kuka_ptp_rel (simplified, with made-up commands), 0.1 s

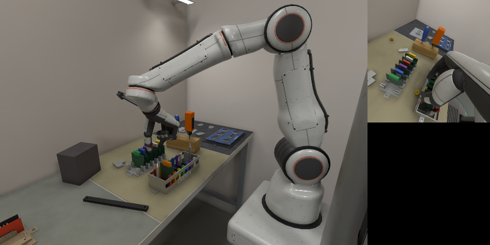R joints -32 9 108 -64 88 108, 555 136 159, 20 5 -98, 13 -99 -2, 27, tips 21 32 177, 21 101 178, 9 62 105, -14 57 94, -30 55 84. Torso joints 432. Base. Camera -31 611 494, 64 -71 -30, -74 -67 -1

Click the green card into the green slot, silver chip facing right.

PTP_REL {A1 1.35, A2 -1.58, A3 2.33, A4 -0.03, A5 -8.25, A6 -4.51}
